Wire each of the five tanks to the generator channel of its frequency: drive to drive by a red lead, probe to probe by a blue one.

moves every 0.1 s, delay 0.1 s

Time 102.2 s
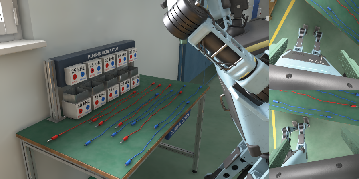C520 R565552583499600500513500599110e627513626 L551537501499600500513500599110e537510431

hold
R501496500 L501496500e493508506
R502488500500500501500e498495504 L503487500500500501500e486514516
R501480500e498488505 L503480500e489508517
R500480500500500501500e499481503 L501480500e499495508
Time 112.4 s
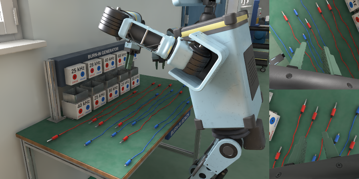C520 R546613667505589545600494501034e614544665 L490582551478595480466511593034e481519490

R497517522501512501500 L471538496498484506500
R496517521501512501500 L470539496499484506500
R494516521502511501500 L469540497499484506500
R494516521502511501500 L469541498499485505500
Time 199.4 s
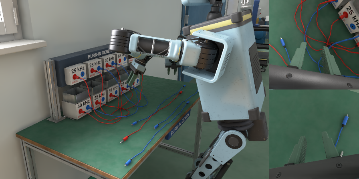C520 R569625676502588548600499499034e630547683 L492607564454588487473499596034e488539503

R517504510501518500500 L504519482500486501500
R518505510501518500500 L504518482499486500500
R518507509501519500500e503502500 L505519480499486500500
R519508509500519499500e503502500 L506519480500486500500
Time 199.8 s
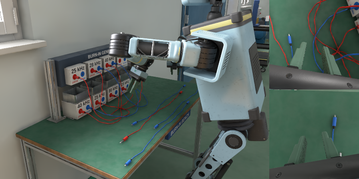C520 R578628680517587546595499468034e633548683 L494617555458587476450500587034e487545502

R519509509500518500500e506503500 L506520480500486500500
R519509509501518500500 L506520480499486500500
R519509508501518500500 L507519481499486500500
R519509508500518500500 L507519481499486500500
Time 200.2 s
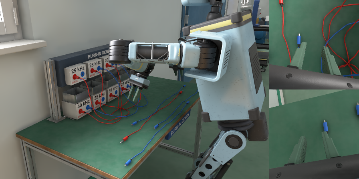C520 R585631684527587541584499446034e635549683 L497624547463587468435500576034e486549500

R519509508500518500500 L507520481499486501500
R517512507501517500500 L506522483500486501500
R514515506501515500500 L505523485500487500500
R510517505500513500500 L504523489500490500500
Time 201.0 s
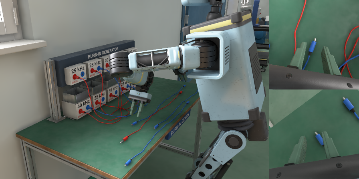C520 R595643688541587528557500418034e637555683 L500642537474587457415500552034e487562497

hold
L500500500
hold
R499500500500499500488 L500500500500500500488
R500501499500496500500 L500501500500502500500
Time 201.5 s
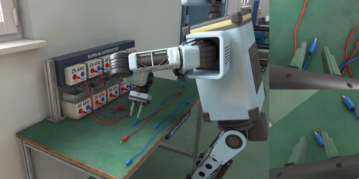C520 R595643688541587528557500418034e637555683 L500642537474587457415500552034e487563497

R500503498500493500500 L500503500500503500500
R501505497500489500500 L499505499500505500500
R500506496500485500500 L499506498500507500500
R500507496500484500500 L499507498500508500500e500498500
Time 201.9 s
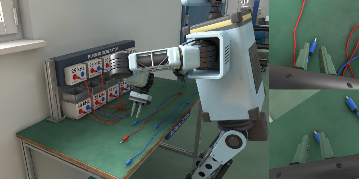C520 R595645687537587533567500426022e638556683 L500644537471587459418500557022e487563497

R500507496500484500500e507506499 L499507498500507500500
R500508497500486500500 L499507499500506500500
R501509497500490500500 L499509499500505500500
R500509498500494500500 L499510500
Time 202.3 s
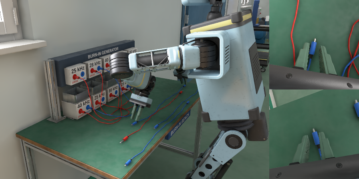C520 R595648686530586540581500441022e640558683 L500647536468587461423500564022e487563497

R500510499 L500511500
R500509500 L500509500
R500507501 L500507500
hold
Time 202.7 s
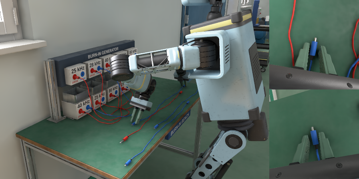C520 R595652685528586542584499445022e639559683 L500651536467587462425500566022e488566498

R500502500
hold
hold
R500502500499500500478 L500502500500500499478
R500501500
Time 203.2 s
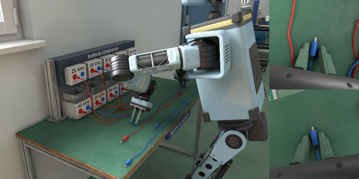C520 R595652685528586542584500445022e638559683 L499651536466586462425500566022e488566498

hold
hold
hold
hold
hold
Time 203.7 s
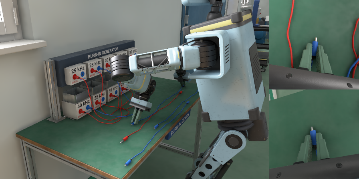C520 R595652685528587541584500445011e639559683 L499651536467587463425500566011e488566498

R501500500
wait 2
R499497501 L500498499500501500500
R496492501500498500500 L498493501
R492484502500496501500 L495485506501502500500
R489478502500495501500 L494479510502504500500
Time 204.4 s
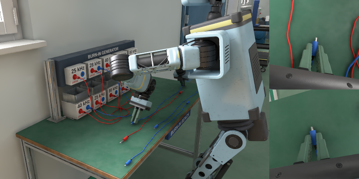C520 R594650686527587542585499447011e639559683 L499649537466587463426499567011e487565498

R485476500500493502500 L493474516503507500500
R481477497500490502500 L495471522503509500500
R478480493500486502500 L499470530504512501500
R476484489499483502500 L502471536505514501500
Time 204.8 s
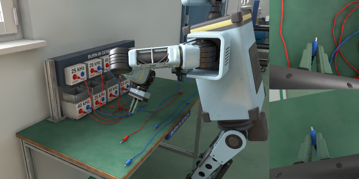C520 R587640685519587545591502458011e641555683 L496638545462588471434496575011e487558498

R475488485499482503500e492493501 L504471541506515501500
R474490483499482504500 L506471543507516501500
R475491483499481503500 L507472544507516500500e503481518
R474491483499481503500 L506471544507516500500
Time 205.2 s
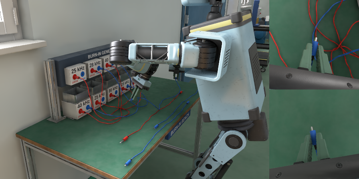C520 R575634678501589546599506487011e637552683 L499624565456589491456487589011e487549507

R474491482499481504500 L507471544507516501500
R474491482499481504500 L508472544507516501500
R474490482499481503500 L507471544507517501500
R474490482499481503500 L507471544507517501500
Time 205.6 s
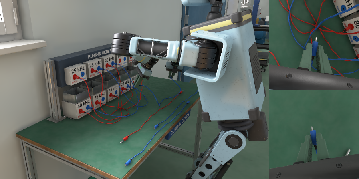C520 R565630671485589544599511512011e634551683 L501612581455589509476478594011e489544512

R474492484499481503500 L507472545507516501500
R475495487499481503500e493495500 L507474546507516500500
R474501494499481504500e495496500 L507478547507516501500
R473506500499481504500 L506482549507517501500
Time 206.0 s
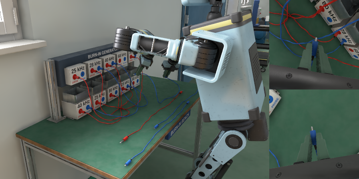C520 R552628664468588535589516543011e630549683 L504600604459586531503468595011e492538521

R473512507499480503500 L506486551507517501500
R473517512499480503500 L505490553507516501500e509501521
R473519514499481504500 L505492553507516501500
R473518515499482504500 L504491552507516501500
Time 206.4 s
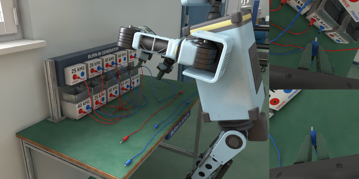C520 R542633668457587524574519564011e628551683 L506595623466582546523460589011e495539528

R473517515499483503500 L500493548506515500500
R474516515499485502500 L495496542506513500500
R475513514499489502500e484506497 L490499533505510500500
R478509512499492502500e485507497 L487500523503506500500
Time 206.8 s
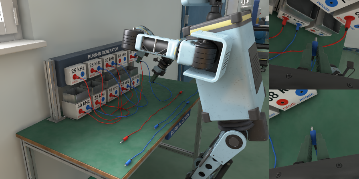C520 R530640674449585511556523579011e623553683 L505592643477578559541453578011e499542536

R484506509500495501500 L488501514502504500500
R491505506 L491503507
R495501503 L495501503
hold
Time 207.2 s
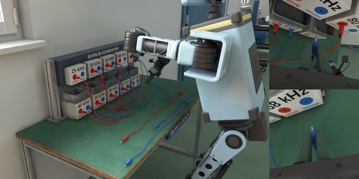C520 R524643678447585508551524583011e617554681 L500592649480576562545451575011e501545539

hold
hold
L500500500
hold
R499500501 L499500501
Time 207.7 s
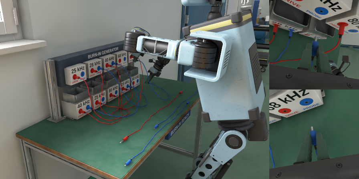C520 R524643678447585508551524583011e617555681 L501592649480576562545451575011e501545540

R495500503500499501500 L495500503
R491500506 L490500506
R486500509 L485500509
R483500510501500501500 L482500511
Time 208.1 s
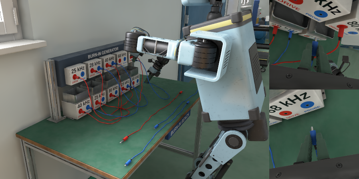C520 R522643679446584508550525583011e615555681 L498592650480576561545452575011e502546541

R483500510 L483500511
R485500510 L485499509
R488499508 L488499507
R490499506 L490500506
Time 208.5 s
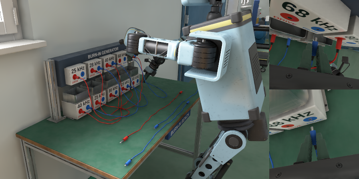C520 R515643683446584508550524583011e609555679 L491592654480576562545451575011e504548544

R491500505 L491501506
R492500505 L492500505
R491500506 L492500505
R488500508 L489500507
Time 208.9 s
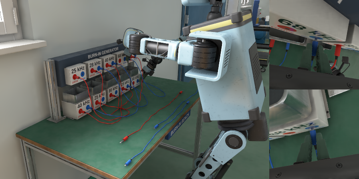C520 R512643685446584508550524583011e606556678 L488592657480576561545452575011e506549547

R486500509 L487501509501500501500
R484500510e489501496 L486501510
R485500509 L487501509
R485500510 L486500509
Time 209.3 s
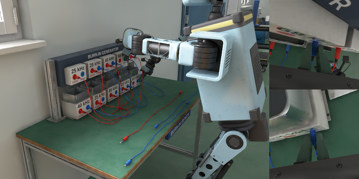C520 R510643686448585507550524583011e604557677 L486592657481577561545452575011e509550549

hold
R485500510502501504500
hold
R486500509
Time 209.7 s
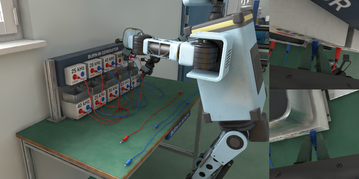C520 R509643686448585507550524583011e603557677 L486592657482578560546453575011e509550550

hold
R488500508 L487500509
R491500506 L491500506
R495500503 L495500504
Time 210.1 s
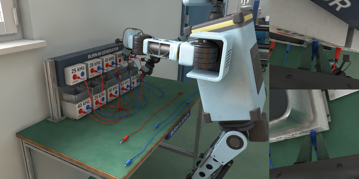C520 R509643686448585508550524583011e603556677 L486592657481578560545453575011e509550549

R499500501 L499500501
R501500499 L501499499
R501499499 L501499499
R501499499
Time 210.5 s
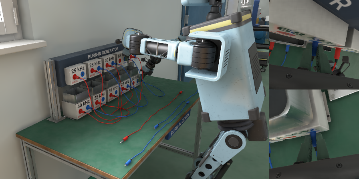C520 R509643686446583509550524583011e604556678 L486592657480576562545452575011e506549547

L501499499
hold
R502499499500500500515 L502499499500500500515
hold
L502499499
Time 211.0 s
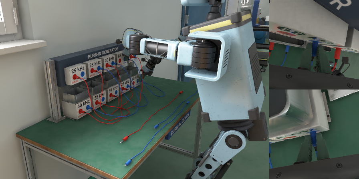C520 R510643686445583509550524583016e605556678 L486592657479576562545451575011e507549547

hold
hold
hold
hold
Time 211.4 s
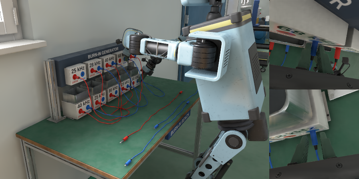C520 R510643686445583509550524583026e605555678 L487592657480576562546451575022e507549547

hold
hold
R501499500 L500499499
R503497499 L502497497
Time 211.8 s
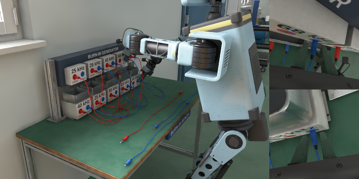C520 R510643686445583509550524583026e605555678 L487592657480576562546451575026e506549547

R507493498 L504493493
R511489496 L507490489
R517484494 L510486485499500500500
R523481491e529493508 L514484481
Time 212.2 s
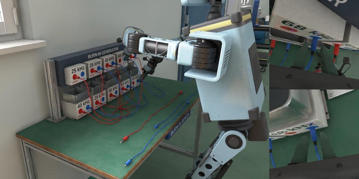C520 R513640685445583509550524583026e608553679 L488590654479576562546451575026e504547544

R529479488501500498500e534493508 L519483479497500501500
R535479485501500497500e537491507 L524485479495500502500
R540479481502499497500e538489505 L528487479493501503500
R543480479502500496500 L530489478492500503500
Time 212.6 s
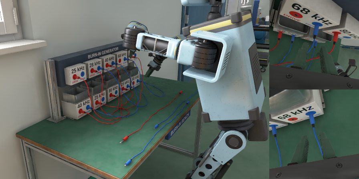C520 R525631680447584510551522583026e622550683 L496583646478578559546455577026e500540538

R543481478502501496500 L529491476491499503500
R540485479502503496508 L524497472491497502508
R532490483502507496500 L515503466492494501500
R524494487501510496500 L505509460494490501500e494488484
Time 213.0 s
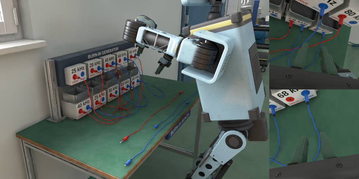C520 R543623671452586514553517583031e639547683 L509579635474583548546467582026e501532536

R517499490501514497500 L494515454495486500500e490492478
R513502493501516498500 L489520450495484499500e488497475
R512504493501517498500 L487523448495483499500
R511503494501517498500 L487522448496483500500
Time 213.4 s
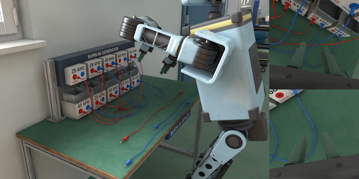C520 R552622667460588526571512569034e639547683 L507587613465587534527474593034e496528524

R511504494501518498500 L487522448496483500500
R511503494501518498500 L487522447496483500500
R511503493501517498500e484498501 L487522447496483499500
R512504493500517498500 L488522447496483499500e492504473
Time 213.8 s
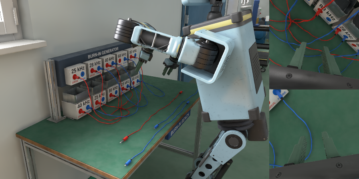C520 R557623664469588535586510551034e635548683 L503595593458588521505479598034e492530515

R512503494501517498500 L488522447495482500500e493505474
R512502494501517498500 L488521448495482500500e493508472
R512503493501517498500 L489522448496483499500e494511471
R511504492501518498500 L489522447496483500500
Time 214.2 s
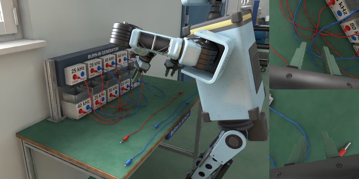C520 R563625661483589543597507524034e627549683 L497606567456590503476485596034e488535499

R512505492501518498500 L490522447496483500500
R514506492501517498500 L491522447496483500500
R514508492501517498500 L493522447495483500500
R515509491500517498500 L494523447495483499500e502512468
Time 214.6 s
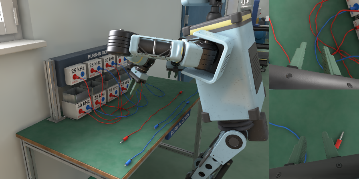C520 R568627657497588547600504499034e620552682 L493616544457590487453490587034e487541485

R516510491501517498500 L495523447496484499500e504511465
R516511491501516499500 L496523447496484500500e505512464
R516512490501516498500 L496523447496483500500e507514464
R515511491501516498500 L496523449496483500500
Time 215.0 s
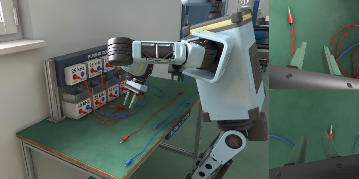C520 R574631654509588547597502477034e617555681 L492625524463589473435495576034e488545473

R513513492501516498500 L496524454497485500500e512521466
R511516493500514499500 L497525462497487500500e510521473
R508518495500511499500 L499524473497490500500
R506518497500507499500 L500521484498493500500
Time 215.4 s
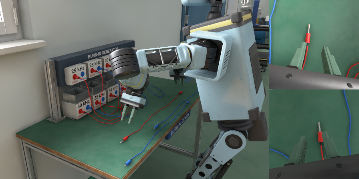C520 R580637650522587544589500455034e614560680 L490635504471587461419499559034e493552459

R502513499500504500500 L500515494499495500500
R501509499500502500500 L500510499
R500505500500501500500
hold
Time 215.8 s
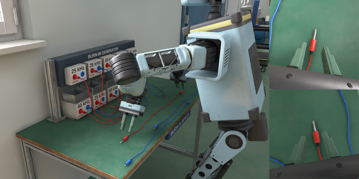C520 R581643649526587543585500448034e613564679 L490642500474587457415500552034e493556459

hold
R500503500500500500489 L499504498500500500489
R500507500 L498508496e503507496
R501512499500501500500 L497512495e504512494
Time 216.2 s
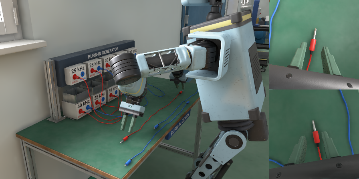C520 R581644650526587542585500448023e612565679 L490643500474587457415500552023e494557458

R501514499 L498514495
R501515500 L499515497
R500512501 L499512499
R500510500 L500510500
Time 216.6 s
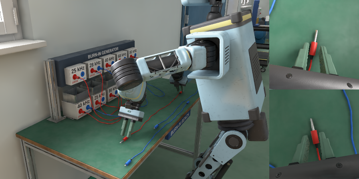C520 R582650650527587542585500447023e612568678 L489649498474587457415500552023e494561458

R500507500 L500507500
L500504500
hold
hold
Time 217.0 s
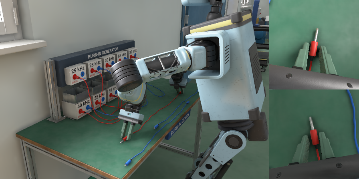C520 R582652650527587542585500447023e611569678 L489651498474586457415500552023e494562459

R500501500500500500477 L500501500500500500477
hold
hold
hold
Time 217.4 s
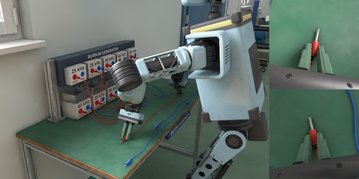C520 R582652650526587543585500447013e611569678 L489651498473586457415499552013e494562459

hold
L501500499
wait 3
R499497500 L499497502
R497493501499499500500 L497492503500502500500
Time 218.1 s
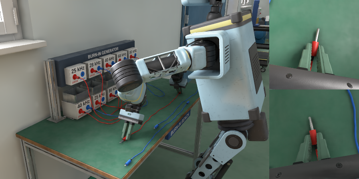C520 R582652650526587543585500447013e611569678 L489651498474586457415500552013e494562458

R492485502500497501500 L495486506501503500500
R489479503500495501500 L493481509502504500500
R487476504500493501500e498482502 L493476516502507500500
R486477504499491501500 L494473524502510500500
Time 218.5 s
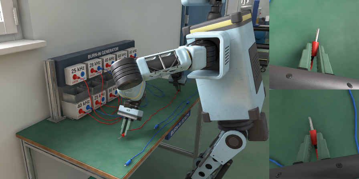C520 R578645651523587543588501452013e611563679 L487645501471587460418499557013e494558457

R485481505499488502500 L497473533503512501500
R485485506499486502500 L500474540503514501500
R484488506500484503500 L502474546504515501500
R484491506500483503500 L504474549504516500500e490487529
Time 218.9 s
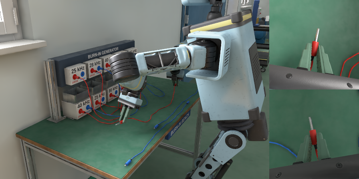C520 R572638652514588545594502466013e612559680 L486634514465588469428496569013e492555463

R484492506499483503500 L504474550504516501500e491486532
R485491505499483503500 L504474551505516501500e493486531
R484491505499483503500 L505474551505517501500e494486528
R484492505499483503500 L505474550505517500500e497486530
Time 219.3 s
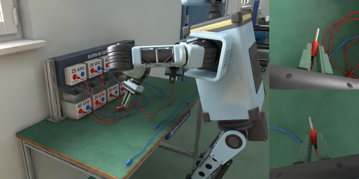C520 R564634655496589546600507494013e616554681 L487621538457589486449489585013e487547479

R484491505499483503500 L505474551505516501500
R485491505499483503500 L505474551505516501500
R485492505499484503500 L505475551504517500500
R484492504499484503500 L506474550504517500500
